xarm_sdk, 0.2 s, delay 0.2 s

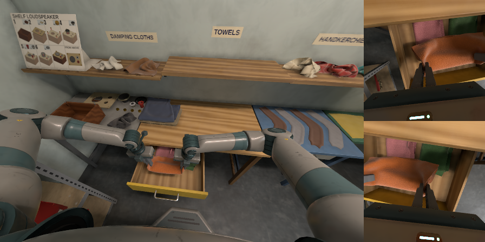R 414 30 773, 0 13 -99, 0 -99 -13, 9. L 414 231 773, -1 -13 -99, -1 -99 13, 7. Base. Camera 134 10 1488, 67 7 -74, 10 -100 0
right.set_servo_cartesian([413.9, 30.2, 773.5, -172.6, 0.1, 0.1])
right.set_gripper_position(58)
left.set_servo_cartesian([414.0, 231.4, 772.9, 172.5, 0.2, -0.4])
left.set_gripper_position(47)
base.move(0.0, 0.0, 0.0)

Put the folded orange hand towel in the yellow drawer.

right.set_servo_cartesian([386.9, 29.8, 744.2, -172.9, 0.1, 0.0])
right.set_gripper_position(38)
left.set_servo_cartesian([387.3, 231.2, 743.5, 173.0, -0.1, -0.3])
left.set_gripper_position(32)
